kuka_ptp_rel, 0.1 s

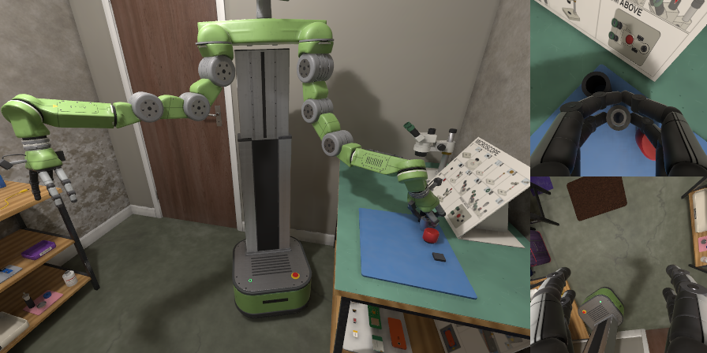R joints 58 44 40 17 147 121 -152, 432 -697 996, 15 2 -99, -58 -81 -11, 126, tips 18 -74 147, 18 74 147, -18 74 147, -18 -74 147. L joints 26 10 26 58 113 104 -45, 465 538 820, -13 56 -82, 97 23 0, 0, tips 19 8 141, 18 -3 138, -18 -22 146, -18 22 146. Torso joints 739. Base. Camera 1150 -123 1348, -90 9 -42, 11 99 -3

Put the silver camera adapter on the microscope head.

L: SET_thumb({thumb_x 0.0, thumb_y 4.8, thumb_z 3.8})
L: SET_index({index_x 0.0, index_y -7.3, index_z 5.5})
L: SET_middle({middle_x 0.0, middle_y -5.5, middle_z 4.3})
L: SET_ring({ring_x 0.0, ring_y 4.6, ring_z 4.3})
